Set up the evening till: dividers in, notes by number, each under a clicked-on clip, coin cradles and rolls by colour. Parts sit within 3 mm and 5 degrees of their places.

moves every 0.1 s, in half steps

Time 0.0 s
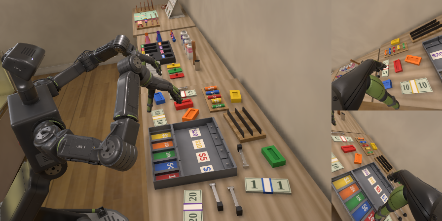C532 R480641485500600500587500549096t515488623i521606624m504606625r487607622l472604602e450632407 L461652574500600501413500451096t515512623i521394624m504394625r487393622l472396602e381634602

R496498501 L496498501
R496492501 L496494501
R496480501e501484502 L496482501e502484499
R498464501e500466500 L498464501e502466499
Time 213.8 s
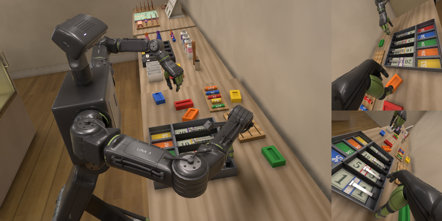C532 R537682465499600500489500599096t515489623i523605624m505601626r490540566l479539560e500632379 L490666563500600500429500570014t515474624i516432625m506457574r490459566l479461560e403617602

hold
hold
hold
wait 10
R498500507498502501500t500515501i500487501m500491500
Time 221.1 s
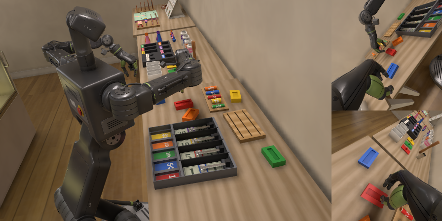C532 R498688597505596474480527594024t515527624i524567625m506567626r491540566l479539559e510626511 L430667618500600500403500526014t515474624i516432625m506457574r490459566l479461560e336618608

hold
R499508496
R498524494e496524501
R498542494e493542505
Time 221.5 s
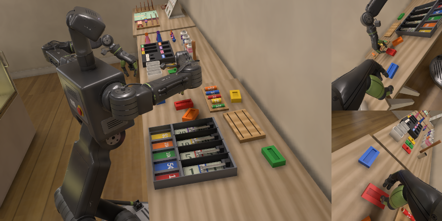C532 R497692596505596474480527594024t515527624i524567625m506567626r491540566l479539559e510628511 L430666618500600500403500525014t515474624i516432625m506457574r490459566l479461560e336618608

R500554494
R499554496
R499546496
R499534496
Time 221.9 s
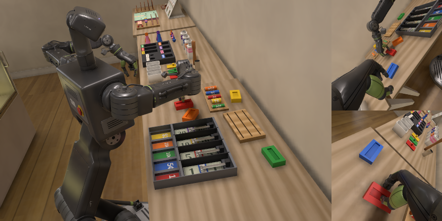C532 R497703596505596474480527594024t515527624i524567625m506567626r491540566l479539559e509636511 L431667618500600500403500526014t515474624i516432625m506457574r490459566l479461560e336618608

R499522496
R499510496499500498500
hold
R501500497
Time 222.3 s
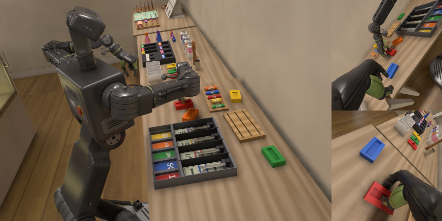C532 R497706596506596473480527594025t515527624i524567625m506567626r491540566l479539559e508638512 L430666618500600500403500525014t515474624i516432625m506457574r490459566l479461560e336618608

Rt500504500i500495500m500495500
hold
Ri500495500m500494500
Rt500506500i500499500m500499500
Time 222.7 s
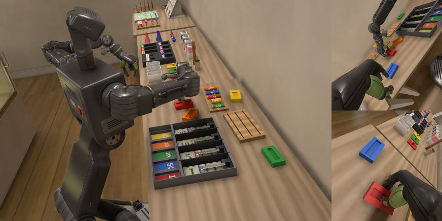C532 R497705596506596473480527594020t515528625i524563626m506563626r491540566l479539559e508638512 L430666618500600500403500525014t515474624i516432625m506457574r490459566l479461560e336618608

hold
Rt500506500m500500499
Rt500507499
Rt500508499
hold
Rt499508499
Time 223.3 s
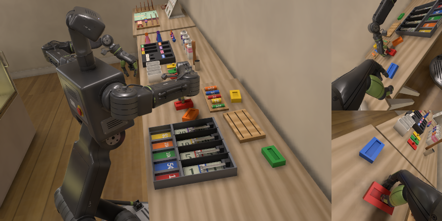C532 R497705596506596473480527594017t516532625i524564626m506564626r491540566l479539559e508638512 L430666618500600500403500526014t515474624i516432625m506457574r490459566l479461560e336618608

hold
Rt500504499i500497500
Rt501512496i499493498m500494498r500500499l500500499
Rt502522492i498488496m500490496r500500497l500500497
Rt503528488i498486495m499488495l501500497
Rr500500497
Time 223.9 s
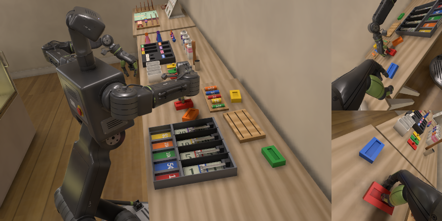C532 R497705596506596473480527594013t516534625i524562626m507562625r491540564l479539557e508638512 L430666618500600500403500525014t515474624i516432625m506457574r490459566l479461560e336618608

Rm499489495r500500497l501501498
Rl500500498
Rr500500497l500500498
R501500496r499500497l500500498
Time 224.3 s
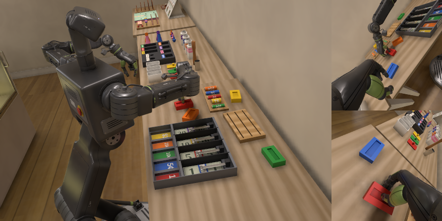C532 R497705596506596473480527594012t516534624i524562626m506562625r491540561l479540555e508638512 L430666618500600500403500526014t515474624i516432625m506457574r490459566l479461560e336618608

R501488496
R499472496r500501498l500501498
R499444496
R497426492
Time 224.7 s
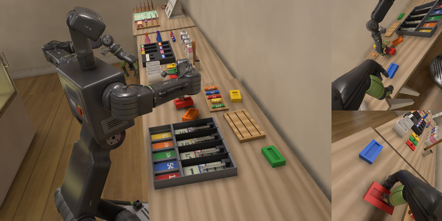C532 R497701596506596473480527594012t516535624i524562626m506562625r490540558l479540553e509635511 L431667618500600500403500526014t515474624i516432625m506457574r490459566l479461560e336618608

R492424473r499501499l500501499
R486434450501496502500
R479460425501494502500
R473488408500494500500i497486495r500501499
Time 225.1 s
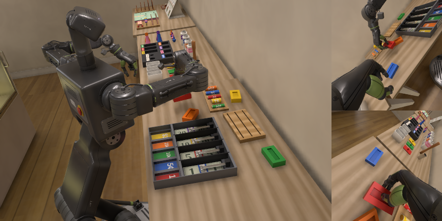C532 R495687586506596474478526594012t516535624i524562626m506562625r490541557l478542552e517628502 L430666618500600500403500525014t515474624i516432625m506457574r490459566l479461560e336618608

R471500402500494500500
R472502399498492501500
R472504399498492501500e530496430
R470504398498494501500e526496429
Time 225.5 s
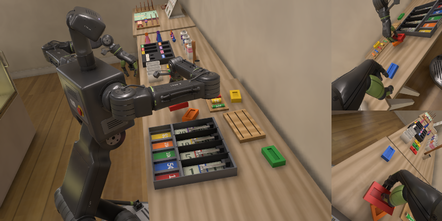C532 R489687565508596475473526593012t516535624i523562626m506562625r490542556l478542551e525628486 L431667618500600500403500526014t515474624i516432625m506457574r490459566l479461560e336618608

R471502400499494503500e521500429
R471502400499494503500e517496430
R471504400498492501500
R471502402500492500500
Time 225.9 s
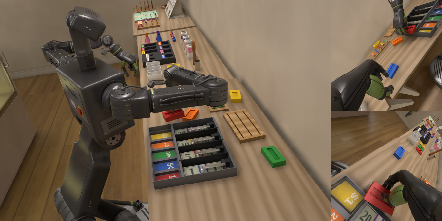C532 R484688546508596475470526592012t516535624i523562626m506562625r490542556l478542551e530627470 L430667618500600500403500525014t515474624i516432625m506457574r490459566l479461560e336618608

R473502408498494501500
R477502417498496501500
R484500438498496501500
R489500457500496500500
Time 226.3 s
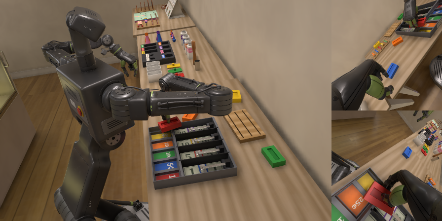C532 R479689526510596475465527590012t516535624i523562626m506562625r490542556l478542551e530628457 L431666617500600500403500525014t515474624i516432625m506457574r490459566l479461560e336618608

R493500479
hold
R499498498498500501500
hold
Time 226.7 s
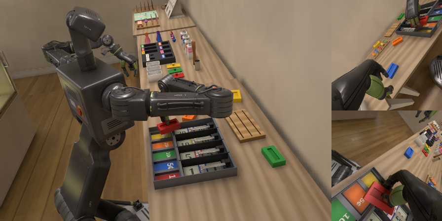C532 R478689524510596475464527589012t516535624i523562626m506562625r490542556l478542551e530628455 L431667618500600500403500525014t515474624i516432625m506457574r490459566l479461560e336618608

hold
B499499499
B495494494
B487484483
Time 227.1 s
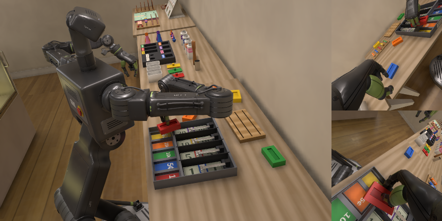C532 R478689523510596474465527590012t516535624i523562626m506562625r490542556l478542551e530628453 L431667617500600500403500526014t515474624i516432625m506457574r490459566l479461560e336618608

B478472472
Rt502526489r500501499 B470463462
B464457456
R499498492502500499500 B462455453
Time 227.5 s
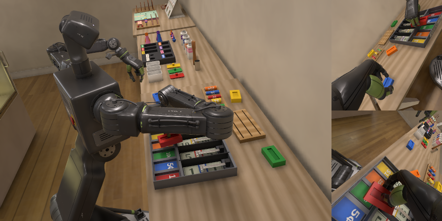C532 R479689495507596474475527593012t515535624i523562626m506562625r490543556l478542551e523628421 L443666594500600500407500536014t515474624i516432625m506457574r490459566l479461560e347618596

R497498503 B463455454
B467460459
B473468466
B482478477
